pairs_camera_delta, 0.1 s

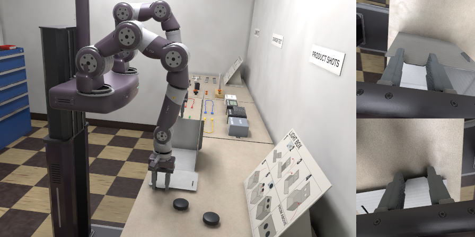R -68 260 1156, -7 94 33, -99 -11 10, 39. L -6 -20 1487, -6 94 33, 99 9 -8, 39. Base. Camera 651, 7 -94 -33

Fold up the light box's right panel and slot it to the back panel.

R: position x=+2 y=-31 z=-5 grip=-2 | L: position x=+0 y=+0 z=+0 rotation rx=-0.1 ry=+0.0 rz=+0.0 grip=-4 | base forward=+0 left=+0 turn_left=+0.0
